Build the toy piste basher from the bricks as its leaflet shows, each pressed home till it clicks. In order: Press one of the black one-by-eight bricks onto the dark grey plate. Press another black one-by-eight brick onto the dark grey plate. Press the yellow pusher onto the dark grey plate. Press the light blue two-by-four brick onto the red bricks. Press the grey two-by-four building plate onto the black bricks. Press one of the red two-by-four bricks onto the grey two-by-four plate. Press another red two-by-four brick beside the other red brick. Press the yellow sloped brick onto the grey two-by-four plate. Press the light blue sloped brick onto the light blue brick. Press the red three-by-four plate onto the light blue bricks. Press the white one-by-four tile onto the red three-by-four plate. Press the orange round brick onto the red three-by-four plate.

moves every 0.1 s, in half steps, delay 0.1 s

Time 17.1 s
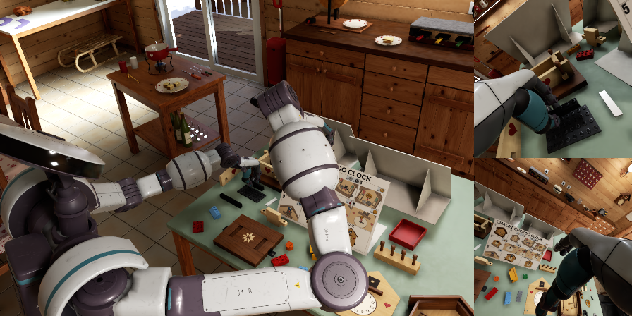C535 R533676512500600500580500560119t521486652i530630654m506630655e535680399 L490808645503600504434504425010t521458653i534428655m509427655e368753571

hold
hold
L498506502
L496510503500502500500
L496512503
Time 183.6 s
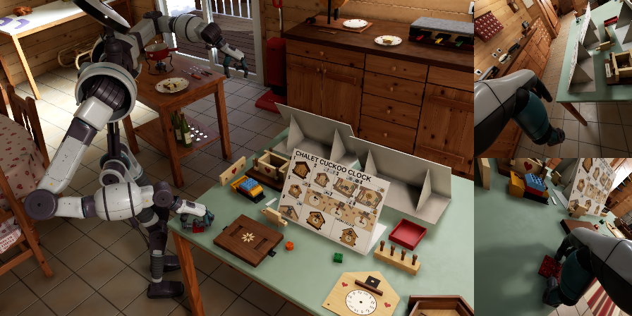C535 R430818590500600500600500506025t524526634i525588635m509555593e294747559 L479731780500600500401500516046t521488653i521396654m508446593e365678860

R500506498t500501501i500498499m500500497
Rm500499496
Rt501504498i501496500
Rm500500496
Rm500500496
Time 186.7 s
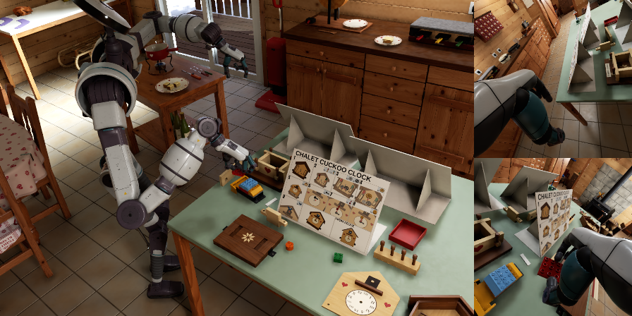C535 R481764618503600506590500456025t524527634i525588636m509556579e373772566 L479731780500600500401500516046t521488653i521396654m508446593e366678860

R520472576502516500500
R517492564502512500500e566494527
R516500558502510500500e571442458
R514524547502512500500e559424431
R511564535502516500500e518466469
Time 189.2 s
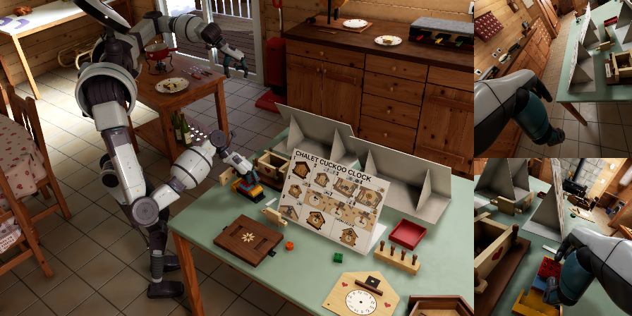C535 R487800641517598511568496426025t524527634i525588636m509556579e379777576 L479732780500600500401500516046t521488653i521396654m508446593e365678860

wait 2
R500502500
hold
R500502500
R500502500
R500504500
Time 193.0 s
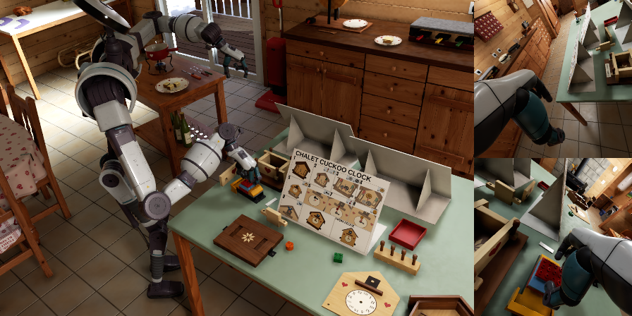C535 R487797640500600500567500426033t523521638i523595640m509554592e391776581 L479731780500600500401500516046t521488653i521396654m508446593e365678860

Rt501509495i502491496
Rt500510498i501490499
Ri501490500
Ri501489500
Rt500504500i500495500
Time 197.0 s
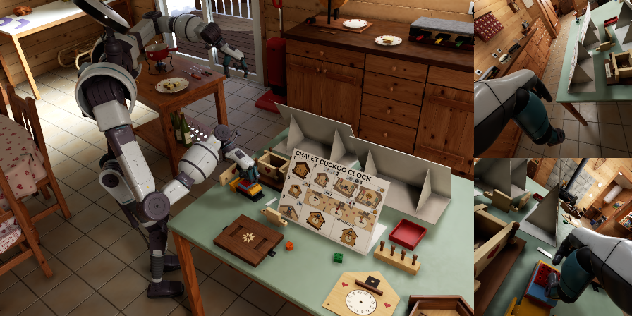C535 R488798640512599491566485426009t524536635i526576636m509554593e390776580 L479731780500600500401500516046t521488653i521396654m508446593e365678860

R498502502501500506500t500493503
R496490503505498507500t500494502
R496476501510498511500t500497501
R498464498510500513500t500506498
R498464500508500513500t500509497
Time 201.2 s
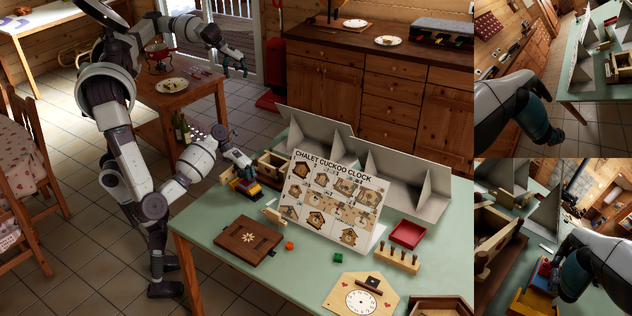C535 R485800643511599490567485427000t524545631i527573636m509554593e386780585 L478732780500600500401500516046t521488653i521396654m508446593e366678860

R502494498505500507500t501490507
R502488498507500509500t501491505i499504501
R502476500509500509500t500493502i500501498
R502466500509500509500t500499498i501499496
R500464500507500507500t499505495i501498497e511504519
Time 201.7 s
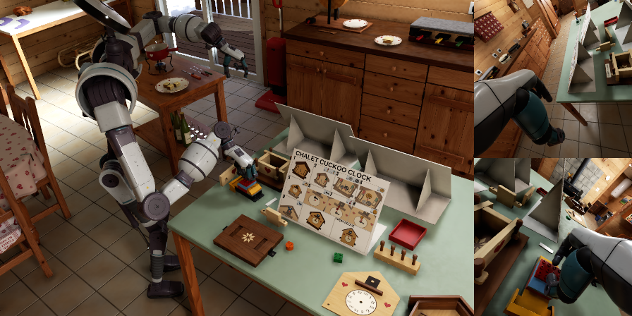C535 R485796643505600496568494427010t525535639i526577639m509554593e389780585 L479731780500600500401500516046t521488653i521396654m508446593e365678860

R502470502505500505500t499506495e488530558
R500478500503500506500t499505497e465552598
R498490498e470538577
hold
hold
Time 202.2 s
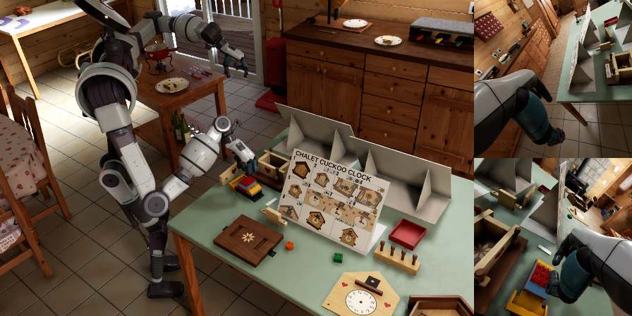C535 R485788643500600501568501427004t524541634i527575636m509554593e385787600 L479731780500600500401500516046t521488653i521396654m508446593e365678860

hold
hold
R498502500
hold
hold
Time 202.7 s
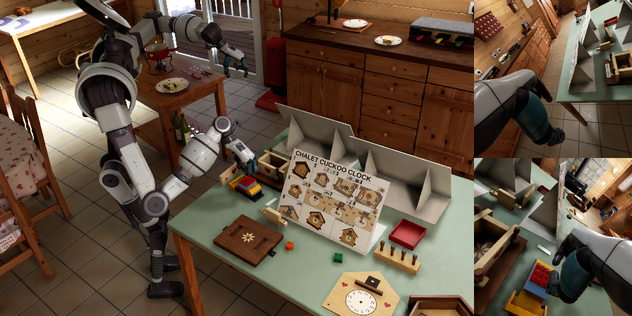C535 R485788643500600500568500427003t524541634i527575636m509554593e385787600 L479731780500600500401500516046t521488653i521396654m508446593e365678860

R500502500
hold
hold
hold
R502488500t500497500i499503500e493514537
R506478497t500495500i499505500e491524568
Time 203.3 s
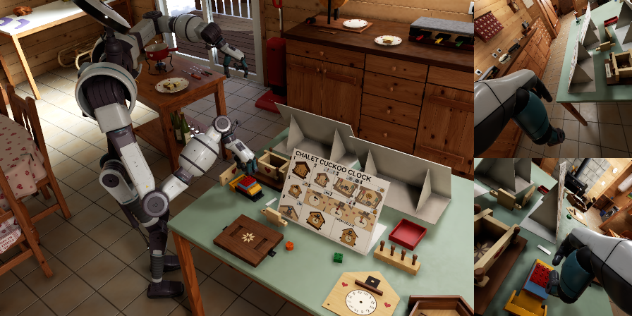C535 R485788643500600500568500427003t524541634i527575636m509554593e385787600 L479731780500600500401500516046t521488653i521396654m508446593e365678860

R520486485500502500500e500514548
R538504469
R552524455500504500500
R560542448
R560552450500502500500
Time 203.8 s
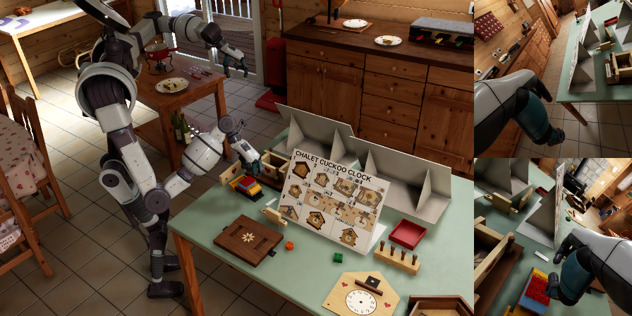C535 R493787637499600501567501425011t524536633i526580636m509554593e386789608 L479731780500600500401500516046t521488653i521396654m508446593e365678860

R556552452498504498500
R549550459
R542548466500502498500
R529546476e499498490
R518542483e495500491
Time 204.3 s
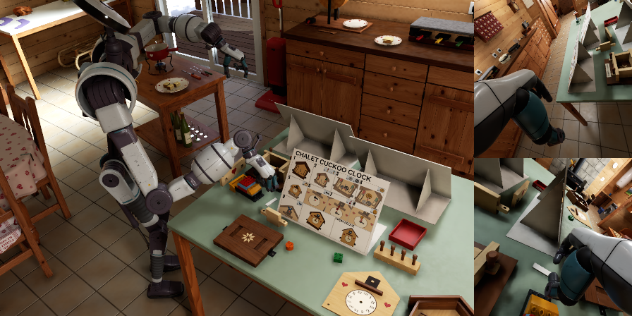C535 R507800625499600500565501424011t524536633i526580636m509554593e389788606 L479731780500600500401500516046t521488653i521396654m508446593e365678860

R509536491e489502495
R502526498e490502499
R500514500
Ri500500499
R500502500
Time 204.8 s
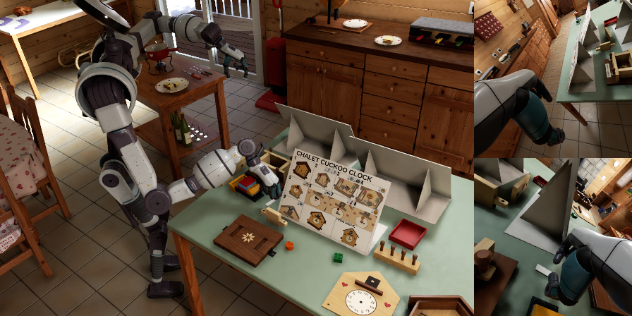C535 R510808623499600500565501424011t524536633i526580636m509554593e388788605 L479731780500600500401500516046t521488653i521396654m508446593e365678860

hold
R500502500
R504512499500502500500
R506526497
R504536497500500498500i500500501
R502538498
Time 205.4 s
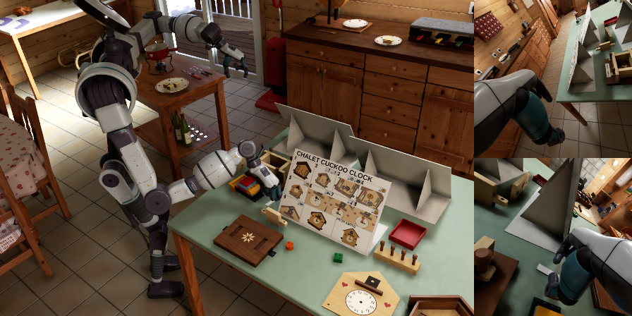C535 R510812623500600500564500423011t524536633i526580635m509554593e387788605 L479731780500600500401500516046t521488653i521396654m508446593e365678860

R500532500
R500520500
R500510500
hold
Rt500501500i500498500
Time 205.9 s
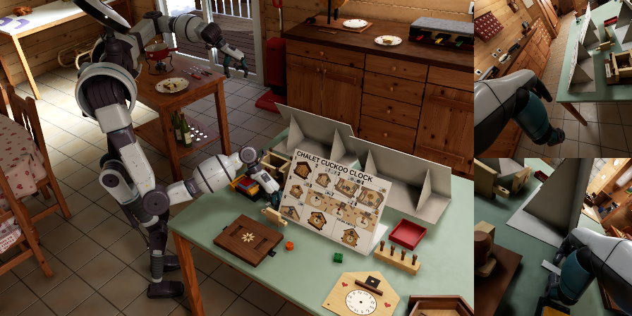C535 R511818623501600500564500423011t524536634i526580636m509554593e385789606 L479731780500600500401500516046t521488653i521396654m508446593e365678860

Rt500505500i500495500
R500504502
Ri501495500
Rt500502500i500495500
Rt500502500
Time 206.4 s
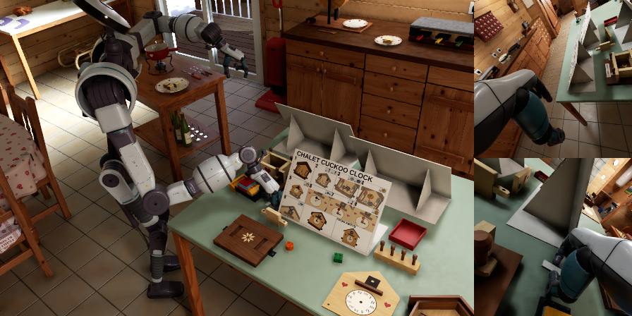C535 R511818623501600500564500423003t524541634i527574635m509554593e385789606 L479731780500600500401500516046t521488653i521396654m508446593e365678860

Rt500498499i500501500
Rt500500499i500499500m500500499
Rt500502498i500498499m500499496
hold
Rt501503499i501497499m500500496
R500502500m500500496
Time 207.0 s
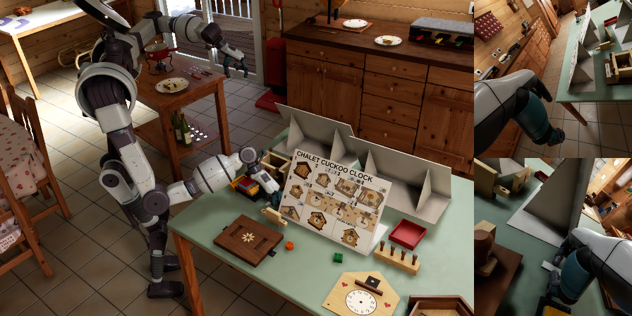C535 R511818623501600500564500423002t524541632i527572635m509554590e385789606 L479732780500600500401500516046t521488653i521396654m508446593e365678860

Rm500500496
Rm500500496
Rm500500496
hold
Rm500501498
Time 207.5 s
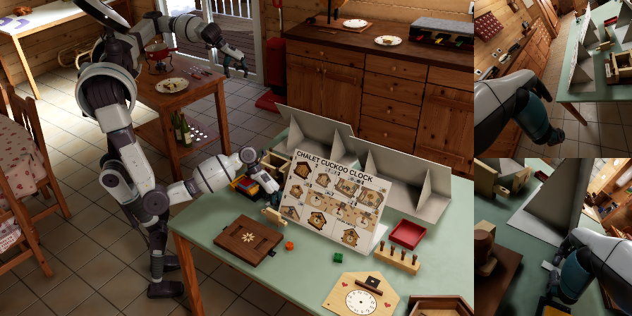C535 R511818623501600500564500423002t524541632i528572635m509554583e385789606 L479731780500600500401500516046t521488653i521396654m508446593e365678860

hold
hold
Re507492477
Re515478446
Re522466426
Re526460424
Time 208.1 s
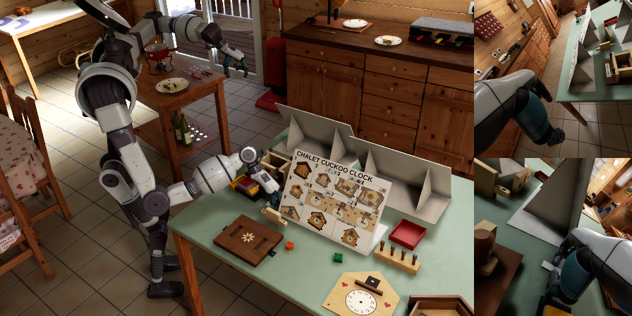C535 R511818623501600500564499423002t524541632i528572635m509555581e388785597 L479731780500600500401500516046t521488653i521396654m508446593e365678860

Re530458425
Re531456429
R502500498e531452433
Re534450437
Re535448443
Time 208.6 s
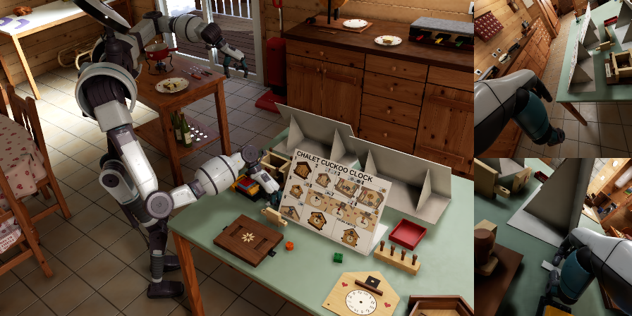C535 R511818623501600499564499423002t525541632i528572635m509555581e396773579 L479731780500600500401500516046t521488653i521396654m508446593e365678860

Re535446447
Re536444451
Re536444455
Re535444459
Re536444465
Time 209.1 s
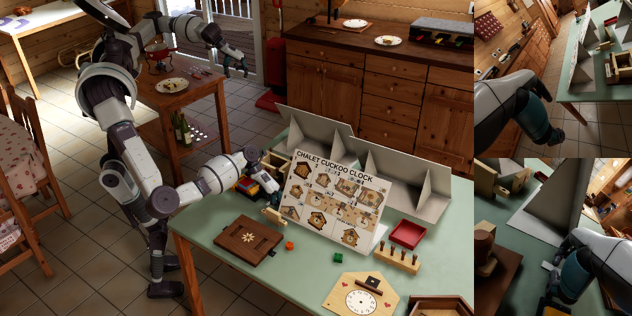C535 R511818623501600499564499423002t525541632i528572635m509555581e404761568 L479732780500600500401500516046t521488653i521396654m508446593e366678860

Re536444469
Re536444471
R502500500502500500500e535444475
Re534446479
Re534446483
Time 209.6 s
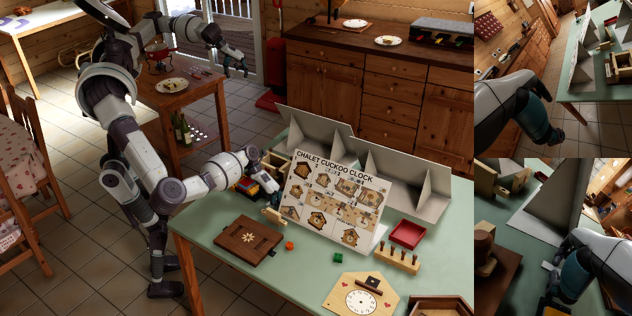C535 R511818623501600500564499423002t525541632i528572635m509555581e414747560 L479732780500600500401500516046t521488653i521396654m508446593e366678860

Re534448485 L500502500
Re525462491
hold
hold
hold
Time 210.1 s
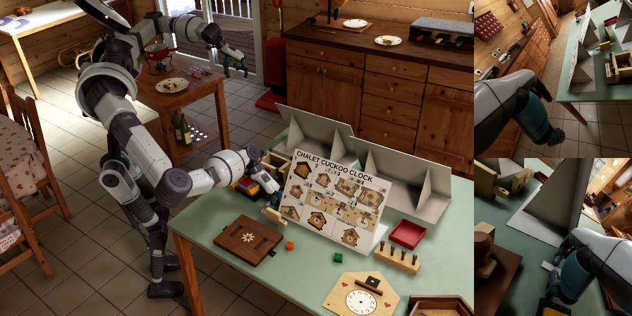C535 R511818623501600500564499423002t525541632i528572635m509555581e420736557 L479732780500600500401500516046t521488653i521396654m508446593e365678860

R500494500
R500486500
R500482500
R500480500
R498474502
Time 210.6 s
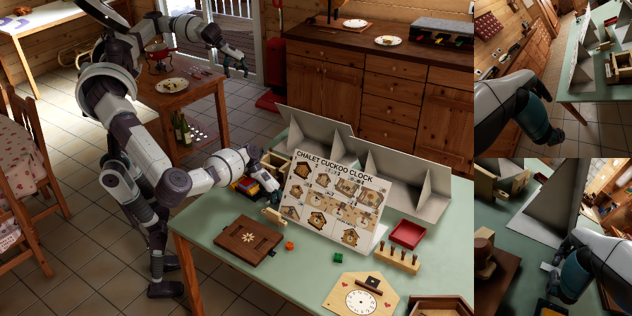C535 R511816623501600500564500423002t525541633i528572635m509555581e420735556 L479731780500600500401500516046t521488653i521396654m508446593e365678860

R495464505502500500500
R482454515504500497500
R467446527505498495500e491482481
R451440541507498493500e489482481
R440436550507498491500e488488483
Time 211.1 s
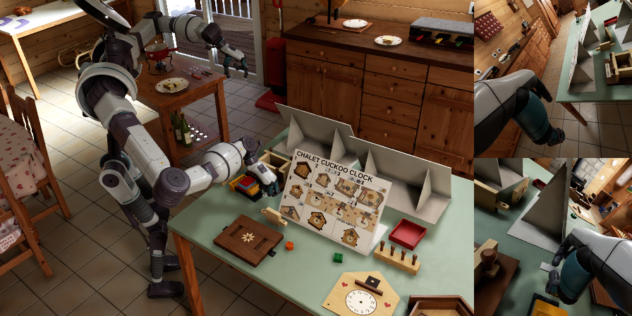C535 R507805626503600503564500424002t525541633i528572635m509555581e419732553 L479732780500600500401500516046t521488653i521396654m508446593e365678860

R433438555509498491500e488496489
R431446558509498493500e493502493
R435458555507498493500e496506501
R442472550507498493500
R456502536505500495500
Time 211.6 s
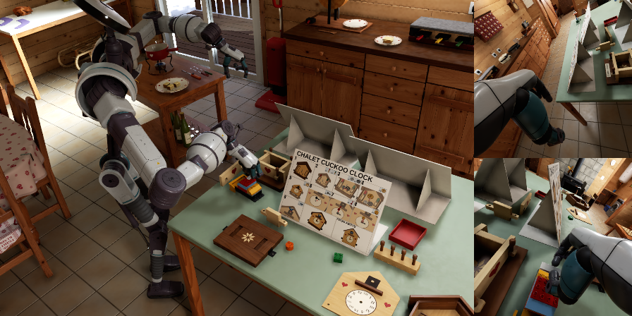C535 R490790640512599510566500425002t525541633i528572635m509555581e416731551 L479732780500600500401500516046t521488653i521396654m508446593e365678860

R471530522504500497500
R487538510
R496530503
R500518500
hold
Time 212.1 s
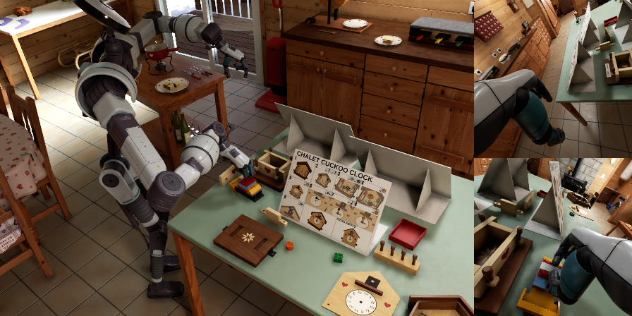C535 R483795646515598513566500425002t525541633i528572635m509555581e414736552 L479732780500600500401500516046t521488653i521396654m508446593e365678860

hold
hold
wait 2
R500498500
hold
hold
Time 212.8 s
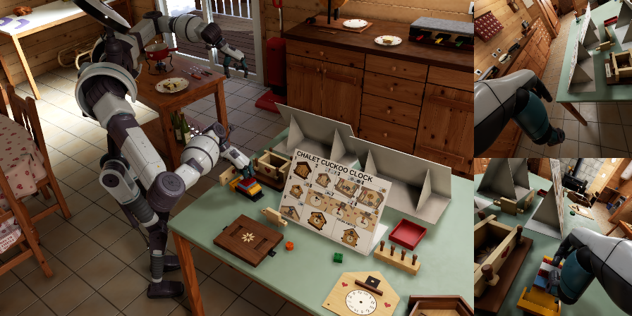C535 R483795646515598513566500425002t525541633i528572635m509555581e414736552 L479732780500600500401500516046t521488653i521396654m508446593e365678860

hold
R498508500501502508500
R496516501502504514500
R498518500502504512500
R500516498501504506500e504500503
R500510500
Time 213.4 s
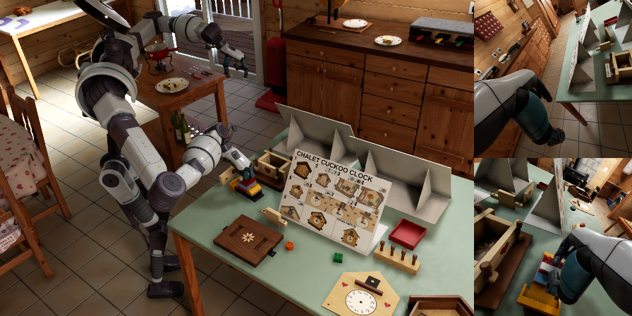C535 R482798646508599514564505424002t525541633i528572635m509555581e415737553 L479732780500600500401500516046t521488653i521396654m508446593e365678860

hold
R498500500
hold
hold
hold
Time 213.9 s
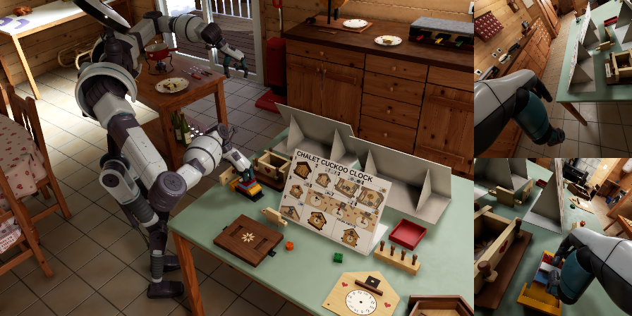C535 R482799646507599514564506423002t525541633i528572635m509555581e415737554 L479732780500600500401500516046t521488653i521396654m508446593e365678860

hold
R500502500
hold
R500502500
R500502500
R500504500
R500506500
R500506500
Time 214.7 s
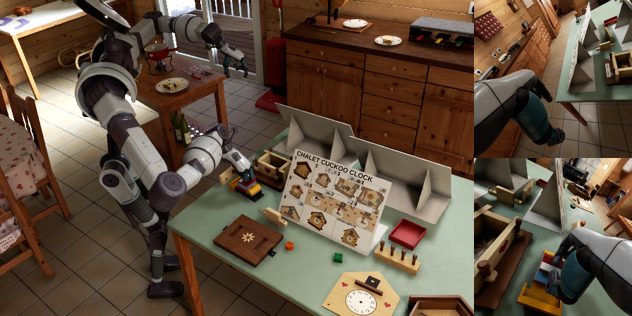C535 R482800646507599514564506423002t525541633i528572635m509555581e415737554 L479732780500600500401500516046t521488653i521396654m508446593e365678860

R500510500
R500512500
hold
hold
R500508500
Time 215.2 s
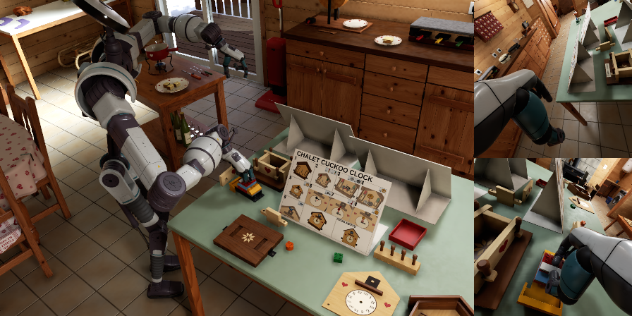C535 R482800646508599514564506423002t525540632i528572634m509555581e415737554 L479732780500600500401500516046t521488653i521396654m508446593e365678860

R500506500
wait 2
Rt500502500i500498500
Rt500500499i500499500
Rt500499500i500501500
Rt500499500
Rt500498500i500502500
Ri500503501
Rt500495500i499506501
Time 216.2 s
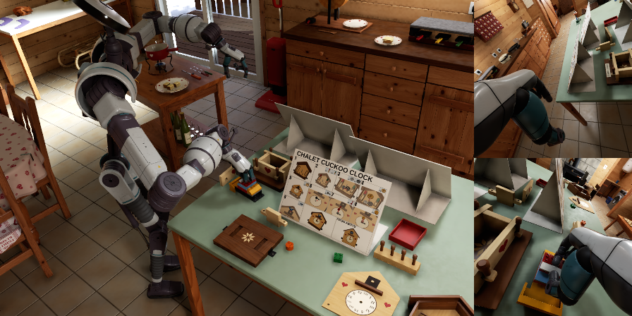C535 R482800646508599514564506423003t524539632i528572633m509555581e415737554 L479732780500600500401500516046t521488653i521396654m508446593e365678860

Rt500497501i499507502
Ri499507502
Ri499505502
R500496502497500504500t500501500i499504502
R499480504489500508500i499504502
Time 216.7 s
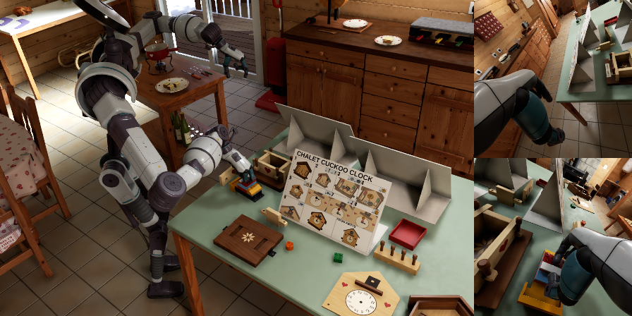C535 R482800646508599514564506423010t524536633i527577633m509555581e415737554 L479732780500600500401500516046t521488653i521396654m508446593e365678860

R494476513483500510500i500502501
R483486522481500511500m500499505
R481500523485498510500i500499500m500500507
R487510512i499500500m500500508
R496516503496500503500m500500506
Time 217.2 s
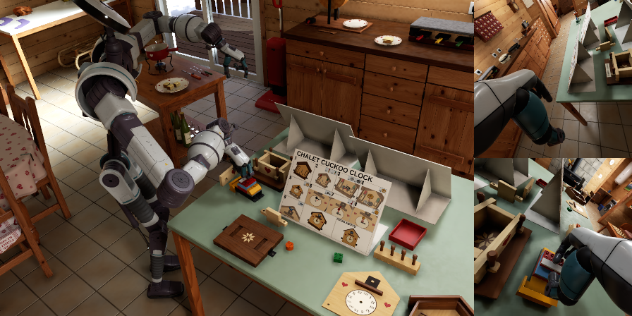C535 R479797649500600501564501423010t524537633i527580635m509554587e422740562 L479732780500600500401500516046t521488653i521396654m508446593e365678860

R498520498m500500504e503502504
R498520500
R498524500i500501502
R498522502
R498522502i499502504
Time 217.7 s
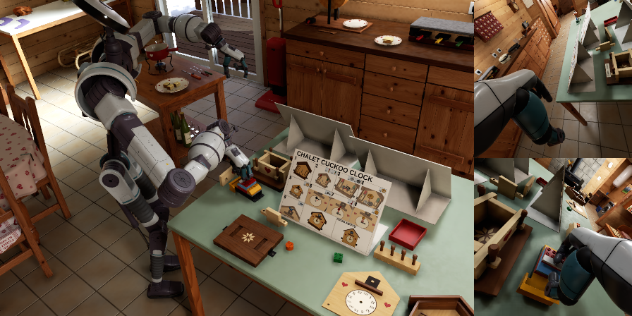C535 R479800649500600500564500423010t524537633i526579632m509554592e422741562 L479732780500600500401500516046t521488653i521396654m508446593e365678860

R498524502i499502505
hold
R498518502i499503506
R498512502
R498506502i499504507
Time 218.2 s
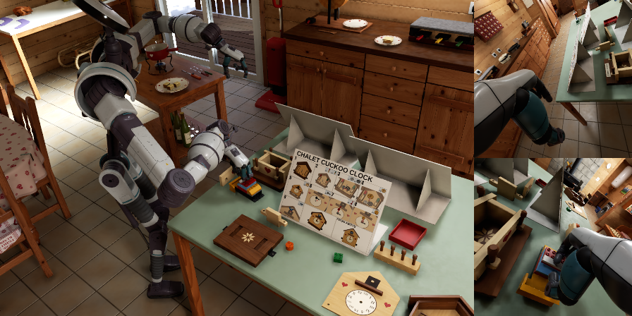C535 R479800649501600499564499423009t524537633i526578633m509554592e422741562 L479732780500600500401500516046t521488653i521396654m508446593e366678860

R498500502i499505506
R498494502
R500490500
R502480500i499504502
R502468500i499501500e510484497
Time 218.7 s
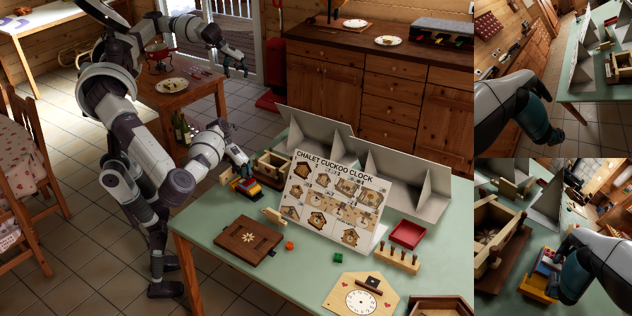C535 R478797649499600500564500423011t524537633i526583639m509555592e422741562 L479732780500600500401500516046t521488653i521396654m508446593e365678860

R500460500i500498497m500500501
R500460500i501497496e512480496
R500470500e514480496
hold
hold
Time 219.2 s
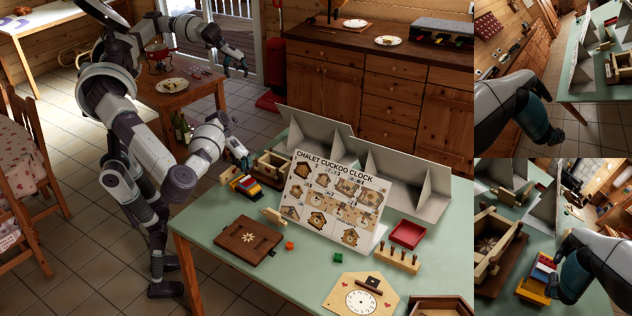C535 R479788649499600500564500423010t524537633i526580635m509554593e425736561 L479731780500600500401500516046t521488653i521396654m508446593e365678860

hold
R500500500
Rt500499502i499501503
Rt500492510i497511512
Rt501477519i496529519
Rt501460518i497541514
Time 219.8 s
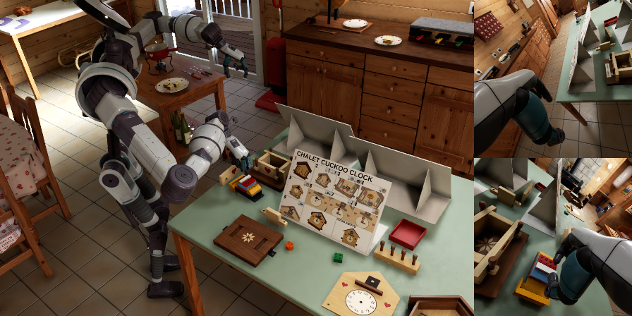C535 R479788649499600500564500423019t524532639i524588644m509554593e425736561 L479731780500600500401500516046t521488653i521396654m508446593e365678860

Rt499463509i499534504
Rt497473500i500516499
Ri500507498
Rt498494498
hold
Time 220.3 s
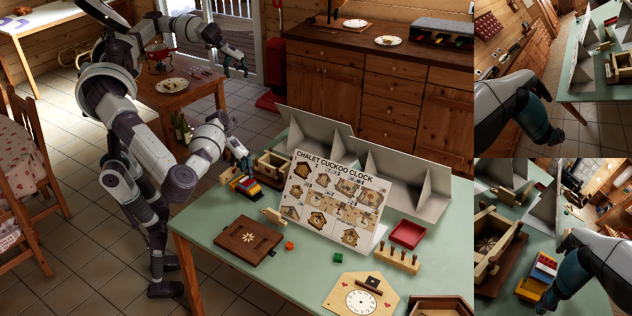C535 R479788649499600500564501423083t523488652i522628653m509554593e425736561 L479731780500600500401500516046t521488653i521396654m508446593e365678860

R500500500t499505501i500498501
R500488498500498500500t499509502i500494502
R503476496500496500500t500512501i500491501e505478489
R509474481500488500500t500512501i500490501e496462470
R517480463500478500500t500511500i500490500e479454452
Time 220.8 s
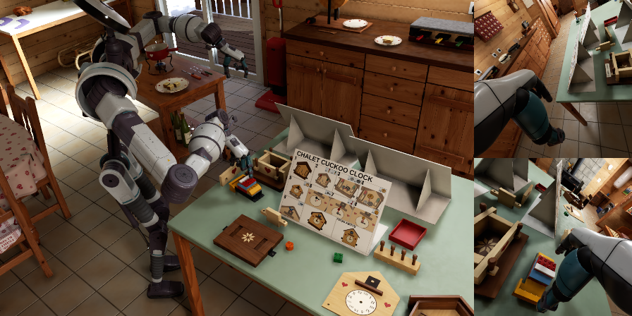C535 R479786649499600500565500424073t521495653i522623655m509554593e426734560 L479732780500600500401500516046t521488653i521396654m508446593e365678860

R525490444500470500500t500510500i500491500e461448435
R531496433502466500500t500511500i500490500e450440426
R533502427502464500500t500511500i500489500
R533506427502464500500t500510500i500489500
R533506427502464500500t500509500i500489500
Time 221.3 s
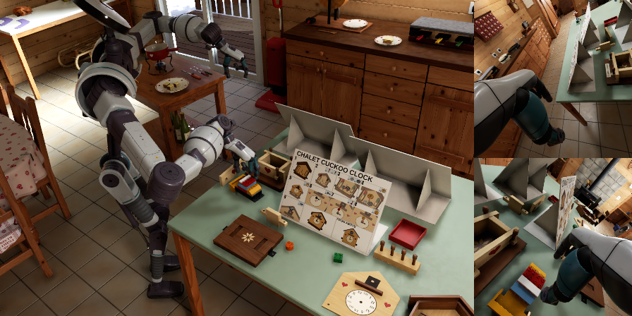C535 R486783635499600499583500444048t522512653i522606655m509554593e416720545 L479732780500600500401500516046t521488653i521396654m508446593e365678860

R533510427502462500500t500509500i500489500
R533510427502462498500t500509500i500495500
R533510427502464498500t500502500i500495500
R533510427502464500500t500502500i500496500
R533512427502462500500t500501499i500495499
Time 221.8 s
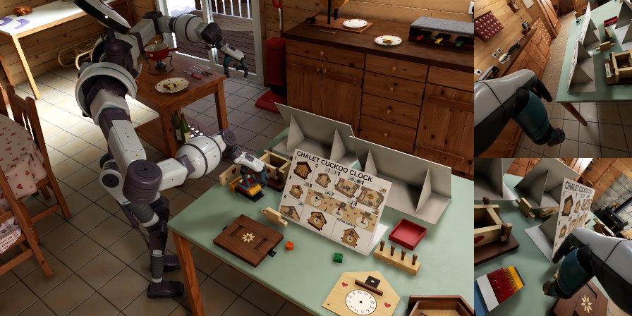C535 R495786616499600499597500475029t522524654i522593655m509554593e401707531 L479732780500600500401500516046t521488653i521396654m508446593e365678860

R533512429502462500500t501512498i502488498m500500497
R533512429502462500500t500502500i500499500m499500500
R533510427504464499500t500504500i500496500m500500499
R532510425504464499500t499495501i499506501m500500502e482470488
R533512427502464500500
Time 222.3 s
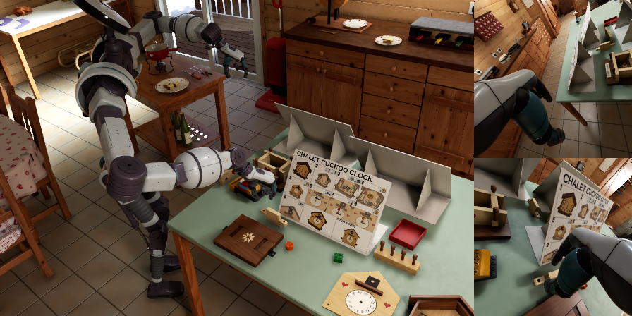C535 R504788598499600499600501509020t522529653i522586654m508554592e392698526 L479732780500600500401500516046t521488653i521396654m508446593e365678860

R535510427502464498500
R533510431502464500500t500499500
R531510433502466500500
R530510435500466500500
R530512435500466500500
